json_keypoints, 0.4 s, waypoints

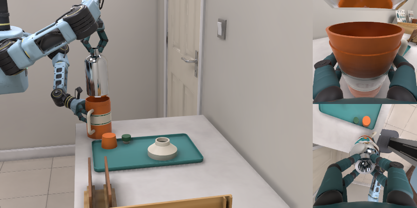R 408 -44 390, 0 0 -100, -99 -13 0, 20, tips 20 -17 129, 19 19 131, -19 18 130, -19 -17 130. L 402 -37 97, 63 -75 -21, -77 -64 0, 105, tips 19 61 131, 19 -61 131, -19 -60 132, -19 60 131. Base. Camera 72 -1599 663, 35 88 -31, 93 -37 0
{"right": {"points": [407.3, -43.7, 510.0, 427.3, -41.7, 390.1, 387.8, -46.9, 390.0], "thumb": [19.7, -16.9, 129.5], "index": [18.6, 19.1, 130.5], "middle": [-18.6, 18.0, 130.4], "ring": [-18.6, -17.0, 130.2]}, "left": {"points": [326.7, 53.4, 122.1, 353.9, -76.8, 96.8, 450.1, 3.6, 96.9], "thumb": [18.8, 60.9, 131.1], "index": [18.6, -60.7, 131.3], "middle": [-18.6, -59.8, 131.6], "ring": [-18.6, 60.2, 131.5]}, "base": [0.0, 0.0, 0.000]}

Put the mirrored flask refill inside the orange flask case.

{"right": {"points": [407.4, -43.4, 391.2, 420.3, -41.7, 271.3, 395.3, -45.0, 271.2], "thumb": [17.7, 7.0, 118.5], "index": [19.6, -20.0, 106.5], "middle": [-17.6, -20.0, 106.4], "ring": [-17.6, 19.0, 107.2]}, "left": {"points": [326.7, 53.3, 121.5, 359.5, -72.2, 96.4, 444.3, -1.4, 96.4], "thumb": [18.7, 31.5, 134.3], "index": [18.6, -11.1, 131.1], "middle": [-18.6, -9.2, 130.4], "ring": [-18.6, 12.7, 131.5]}, "base": [0.0, 0.1, 0.000]}
